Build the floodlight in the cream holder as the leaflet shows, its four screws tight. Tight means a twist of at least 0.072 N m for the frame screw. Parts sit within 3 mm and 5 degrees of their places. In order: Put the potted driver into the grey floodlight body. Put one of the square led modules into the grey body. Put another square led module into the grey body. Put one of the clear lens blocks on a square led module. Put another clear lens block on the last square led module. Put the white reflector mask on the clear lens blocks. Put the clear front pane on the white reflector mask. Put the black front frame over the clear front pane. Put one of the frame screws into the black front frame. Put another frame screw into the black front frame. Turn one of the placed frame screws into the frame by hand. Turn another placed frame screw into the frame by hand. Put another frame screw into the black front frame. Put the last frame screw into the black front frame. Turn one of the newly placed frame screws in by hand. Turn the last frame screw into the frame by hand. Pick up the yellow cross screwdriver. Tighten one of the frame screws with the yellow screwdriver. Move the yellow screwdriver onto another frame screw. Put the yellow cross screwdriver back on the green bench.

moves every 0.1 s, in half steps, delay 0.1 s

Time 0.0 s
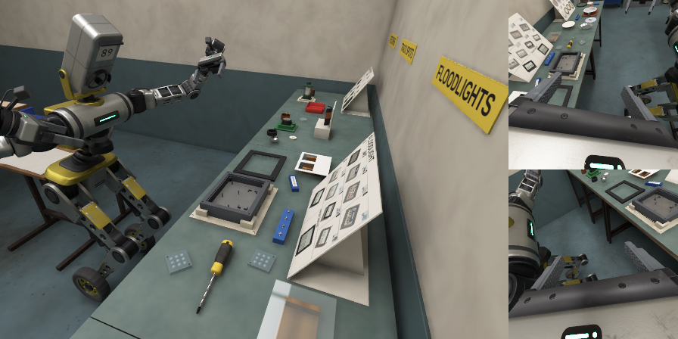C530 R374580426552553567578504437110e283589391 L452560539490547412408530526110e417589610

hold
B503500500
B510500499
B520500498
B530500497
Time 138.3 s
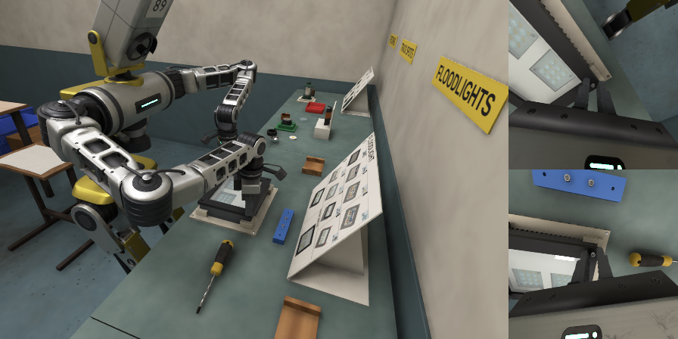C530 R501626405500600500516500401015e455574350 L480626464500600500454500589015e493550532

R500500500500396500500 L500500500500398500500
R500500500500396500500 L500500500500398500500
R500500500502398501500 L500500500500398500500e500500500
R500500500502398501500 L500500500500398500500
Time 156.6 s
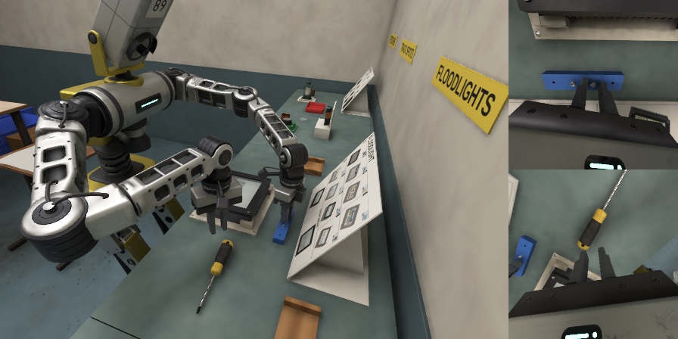C530 R482618377500600500413500451020e430573327 L531635410500600500552500585008e496562470

hold
L500496500
L500488500
L502482501
L500482500
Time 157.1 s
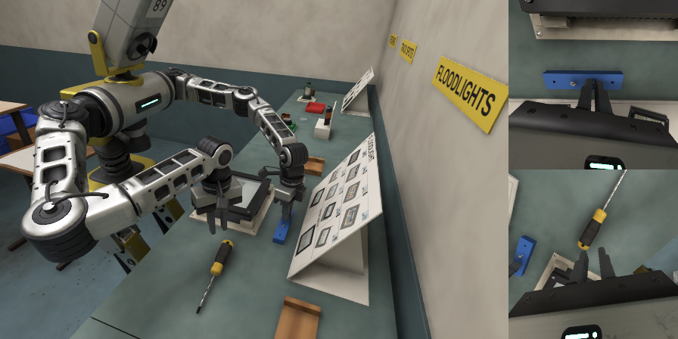C530 R482618377500600500413500451020e430573327 L531634410500600500552500585008e496562471

L499480502500498500500
L498474506500492500500
L496474511499484502500
L494478517499476502500
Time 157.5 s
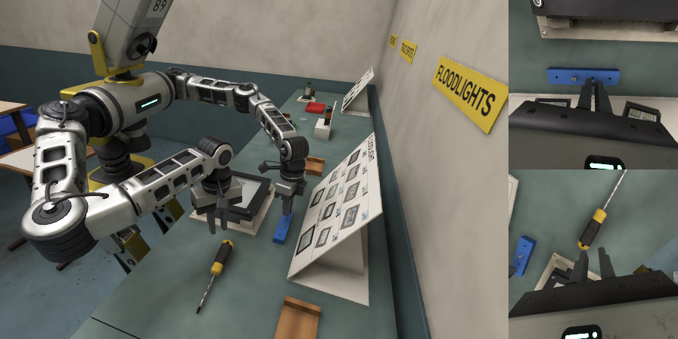C530 R482618377500600500413500451020e430573327 L531629410501600500550500587008e497559472

L493486523502470501500e507476523
L492492525502468501500
L490494524500466500500
L492494525500464500500
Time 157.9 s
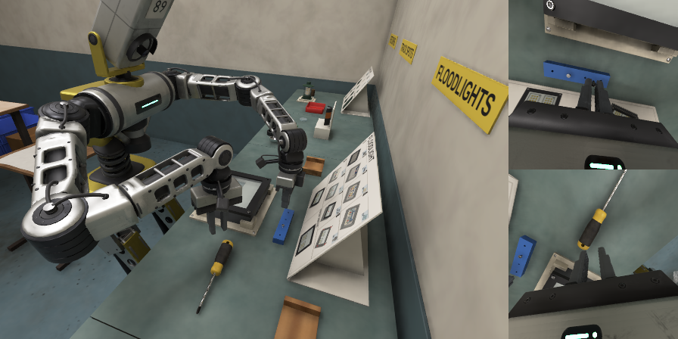C530 R482618376500600500413500451020e430573327 L529625415500600500530500595008e498554478

L493494527500466500500
L491494527500466500500
L491496527500466500500
L492496525499466502500
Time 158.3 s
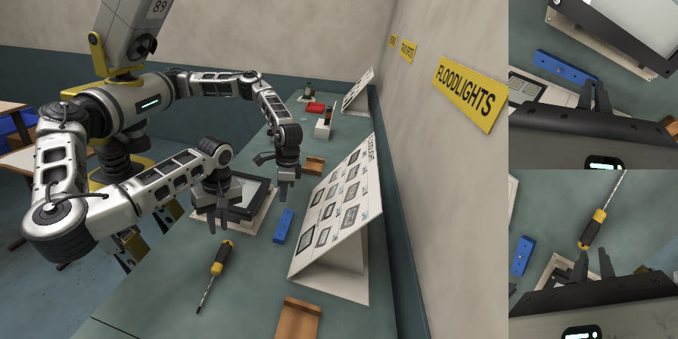C530 R482618377500600500413500451020e430573327 L527624421500600500503500600008e500551485

L492494525499466502500
L492494525500464500500
L491496527502464501500
L493496527502466501500
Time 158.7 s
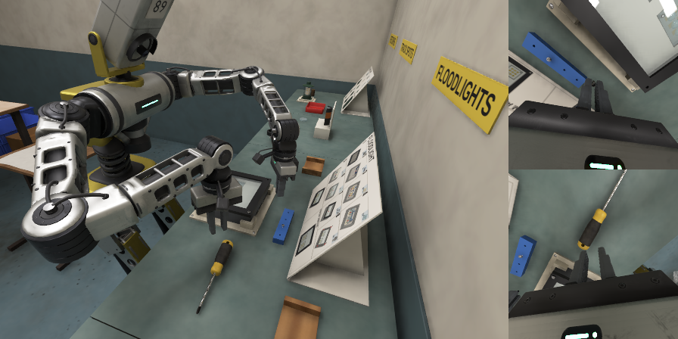C530 R482618377500600500413500451020e430573327 L525623426500600500476500597008e500549491

R504500501500498500500 L492494525500466500500
R511502506500494500500 L491494527500464500500
R524504512500488500500 L491496527500464500500
R539506521500480500500 L492496525500466500500
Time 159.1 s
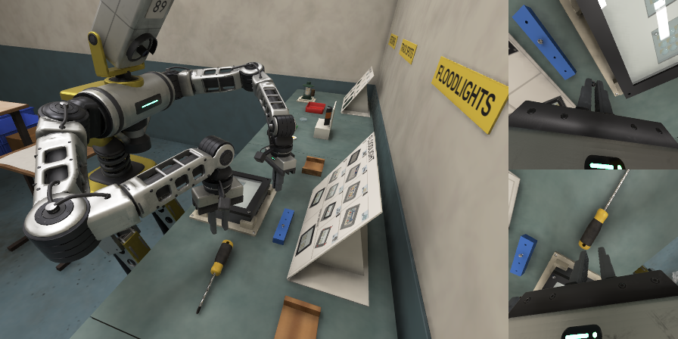C530 R483618377500600500414500450020e432573328 L524622432500600500451500587008e500547497

R553508530500474500500 L492494525500466500500
R562508535500470500500 L491494527500464500500
R566508536500468500500 L493496527500464500500
R568510537500466500500 L491496527500466500500
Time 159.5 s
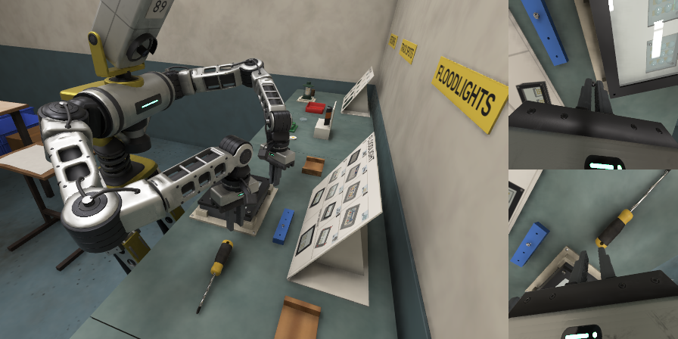C530 R495620383500600500425500434020e442574335 L522621438500600500429500571008e500544503

R570510537501466498500 L492494525501466503500e495484522
R568508537501466498500 L492494525501466503500
R566510536501466498500 L492496525500466500500
R568510537501466498500 L491496527501464498500
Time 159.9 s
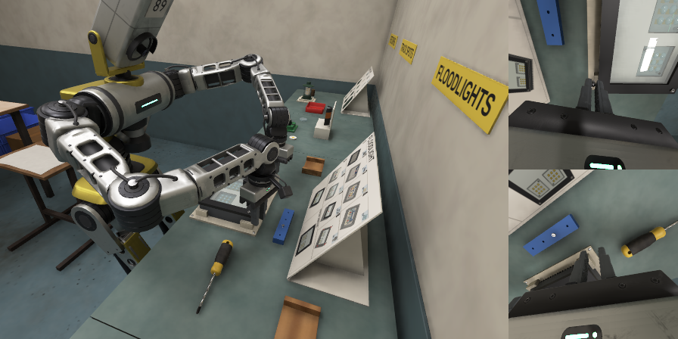C530 R510622391499600500444500417020e453573347 L520619443499600500413499549008e499542508

R565508533499468497500 L491494527500464500500
R557508531499472497500 L492498525500468500500
R545506525501478498500 L494502519500474500500
R529504516500486500500 L496506513500482500500
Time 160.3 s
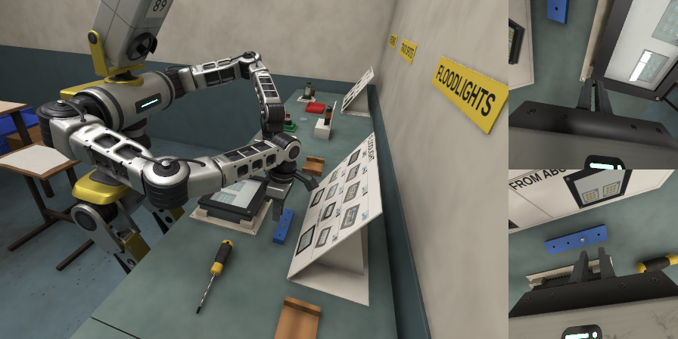C530 R524624399500600500466500406020e462571361 L518619449500600500403500524008e498540514

R517502507500494500500 L498508508500490500500
R508500502501498498500 L499508504500496500500
L500506500
hold
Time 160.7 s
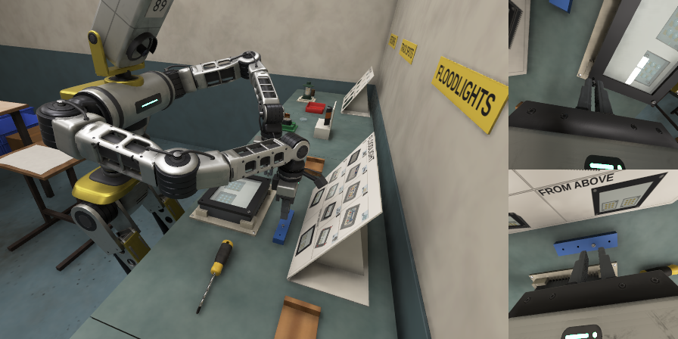C530 R528624401500600500473500404020e465571366 L517620451500600500401500515008e497540516

hold
hold
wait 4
R500508500 L499504502
R498516499 L499506502
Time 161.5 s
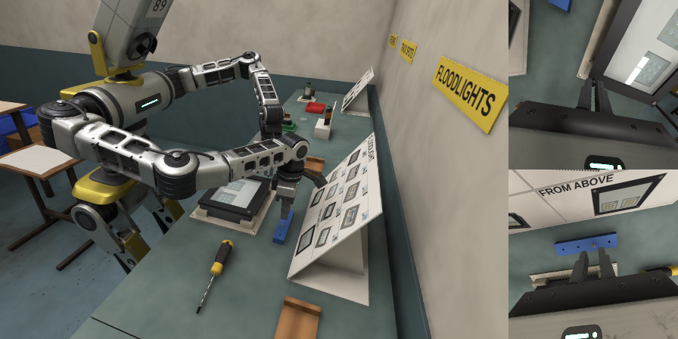C530 R528625401500600500473500404020e465571366 L517621451500600500401500515008e497541516

R497528501 L499512502
R497536501 L500516500
R499536502 L500516500
R500530500 L502512501
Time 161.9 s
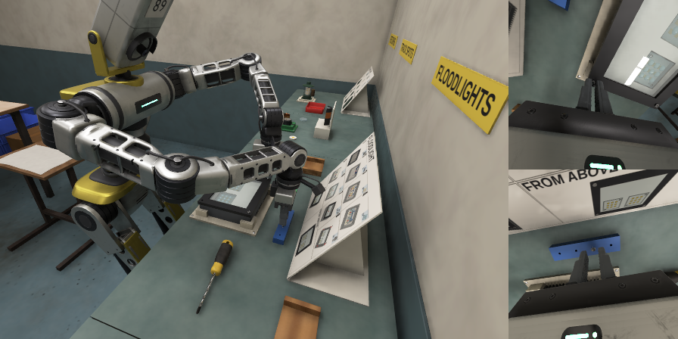C530 R527631401500600500473500404020e464573366 L517624451500600500401500515008e498542516

R500520500 L502508501
R500512500 L500506500
hold
L500502500
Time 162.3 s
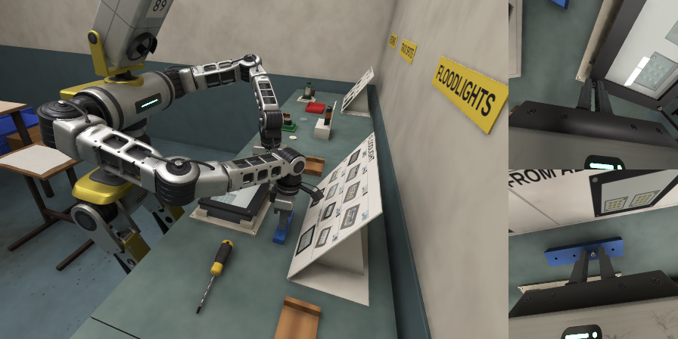C530 R527635401500600500473500404020e464576367 L518625451500600500401500515008e498543515

hold
hold
hold
R500500500500500500480
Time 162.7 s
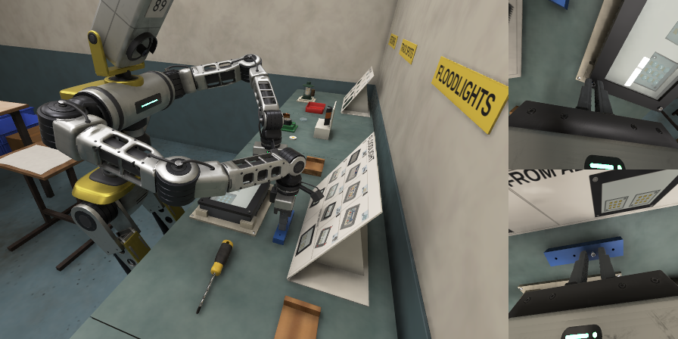C530 R527635401500600500473500404020e464576367 L518625451500600500401500515008e498543515

hold
hold
hold
R500496500
R500488500
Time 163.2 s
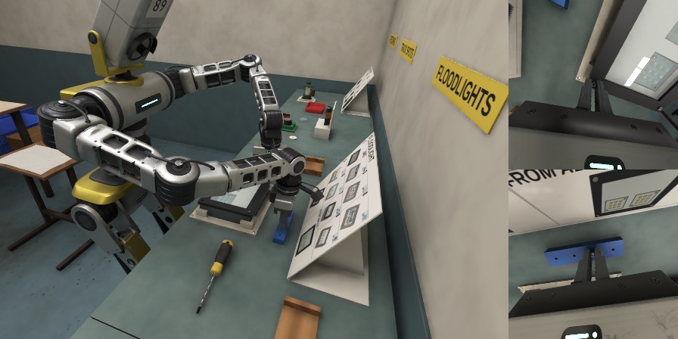C530 R527635401500600500473500404008e464575367 L518625451500600500401500515008e498543515

R500482500
R500482500
R496478501500496500500
R487472502500492500500
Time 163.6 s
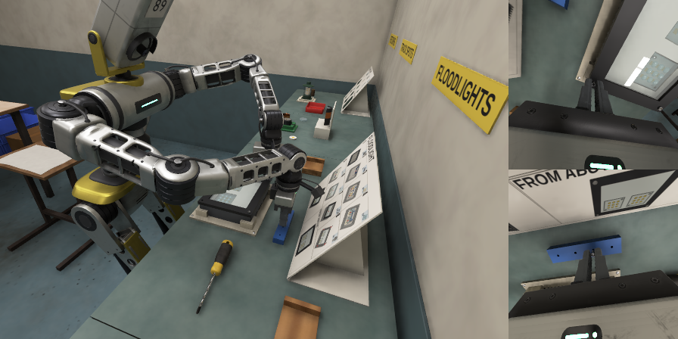C530 R527632401500600500473500404008e464574367 L518625451500600500401500515008e498543515

R476468503500486500500
R463472505499476502500
R451480507499470502500
R445484508502468501500
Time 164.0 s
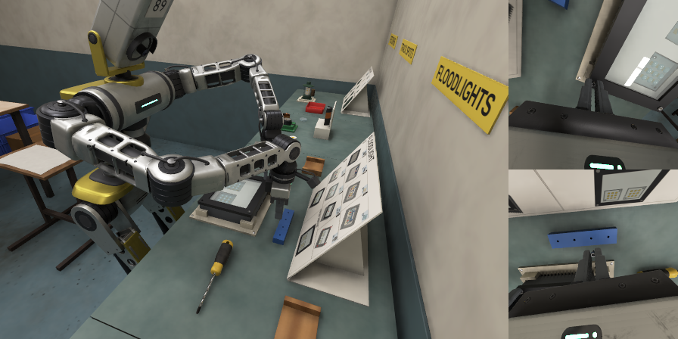C530 R522625402500600500484500401008e462572361 L518625451500600500401500515008e498543515

R441486508502466501500
R439486508499464502500
R441488508499464502500
R443486509499464502500
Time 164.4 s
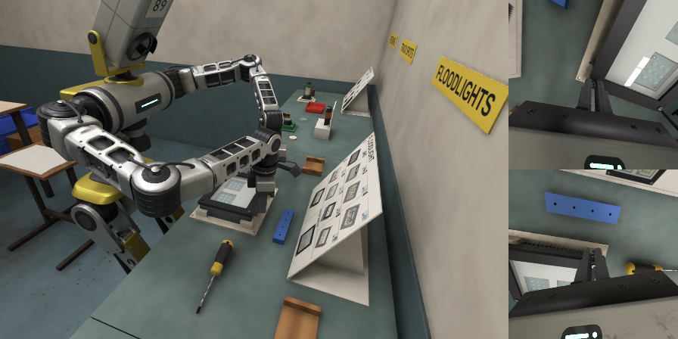C530 R508622404500600500514500401008e457572351 L518625451500600500401500515008e498543515

R441486508499464502500
R441486508500464500500
R441486508502464501500
R441486508501464503500
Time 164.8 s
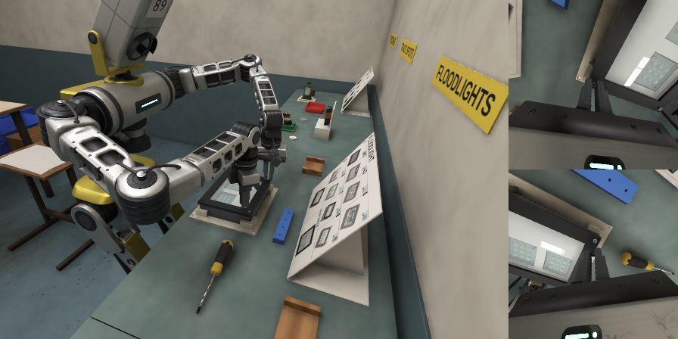C530 R496619406501600500538499407008e454571347 L518625451500600500401500515008e498543515

R443486509499466502500
R443486509499466502500
R443486509500464500500
R443486509500464500500
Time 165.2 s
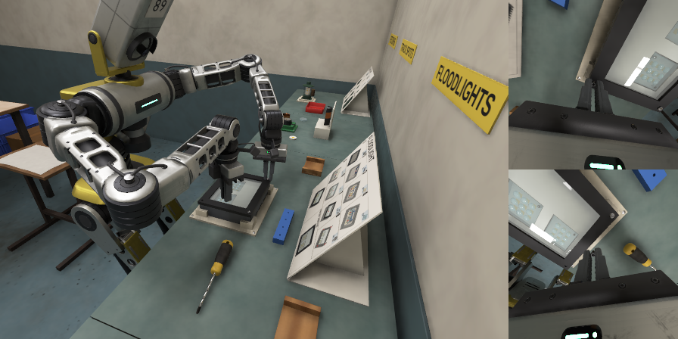C530 R483616407500600500561500421008e451570343 L518625451500600500401500515008e498543515

R445492514499464502500
R450500518499466502500
R459510524500466500500
R469518532502468501500
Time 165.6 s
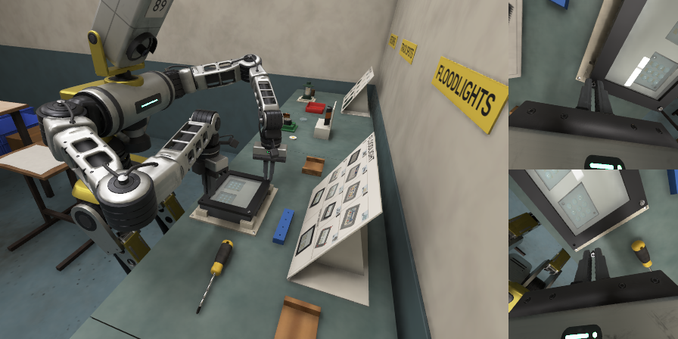C530 R471614410500600500580500441008e450570342 L518625451500600500401500515008e498543515

R478524531501474503500
R484524524499482502500
R491520516500488500500
R496514507
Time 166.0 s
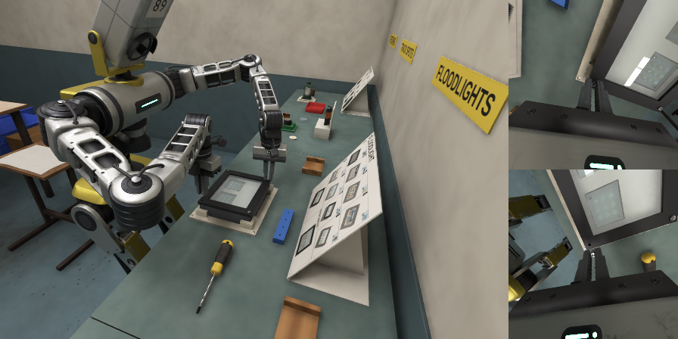C530 R465619416499600500591501458008e453573346 L518625451500600500401500515008e498543515

hold
R500502500
hold
hold
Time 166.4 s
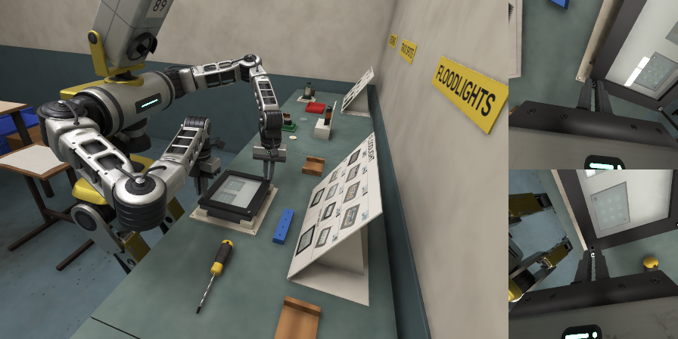C530 R465621417499600500592501460008e453574347 L518625451500600500401500515008e498543515

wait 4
R500502500
R500506500501500498500
R499512502
R499516502
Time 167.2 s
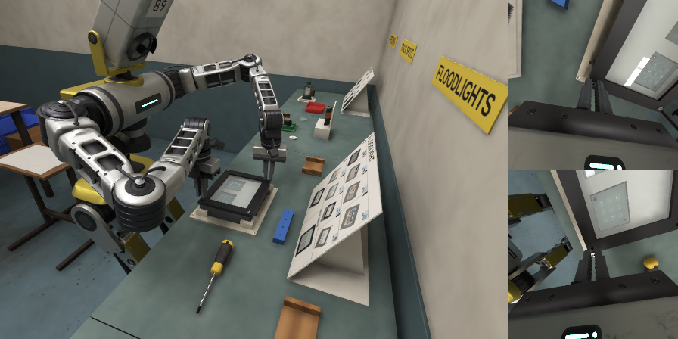C530 R465622417500600500592500460008e453574346 L518625451500600500401500515008e498543515

R500516500
R500514500
R500510500
R500506500
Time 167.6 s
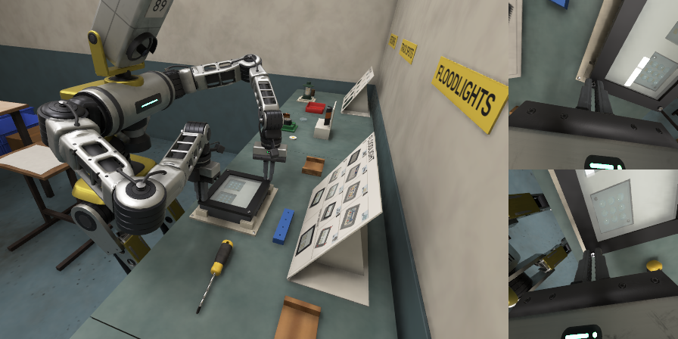C530 R465625417500600500592500460008e452576346 L518625451500600500401500515008e498543515

hold
hold
hold
hold
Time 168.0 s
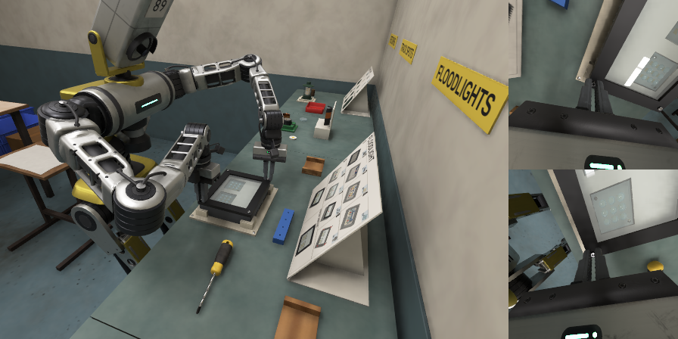C530 R465625417500600500592500460008e452576346 L518625451500600500401500515008e498543515

R500500500500542500500 L498500499500540500500
R500500500500582500500 L498500499500580500500e500500500
R500500500500596500500 L498500499499592502500
R500500500500596500500 L498500499501594503500
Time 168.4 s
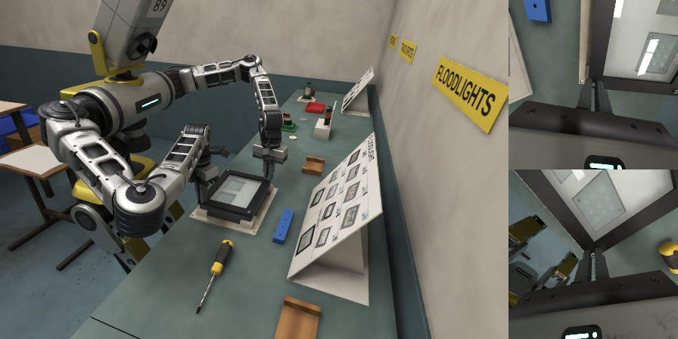C530 R465625417500600500569500428008e452578347 L518625451501600500414501551008e498543515

R500500500500596500500 L497500501500596500500
R500500500500598500500e499504502 L497500501500596500500
R500500500500598500500e504486499 L497500501501596503500
R500500500500598500500 L497500501501596503500
